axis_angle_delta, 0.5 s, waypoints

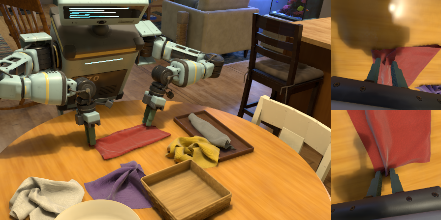R 423 -154 21, 18 1 -98, 98 9 18, 20. L 397 98 27, 10 -37 -92, 99 -4 12, 26. Base. Camera 1450 -469 717, -75 47 -47, 51 86 5

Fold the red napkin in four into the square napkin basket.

right position: -1.9 -0.1 -0.1; rotation: -0.06 1.00 0.01 5.8
left position: 0.8 0.6 0.3; rotation: 0.97 0.24 0.10 11.8; gripper: 6.1
base: 0.0 0.0 0.0
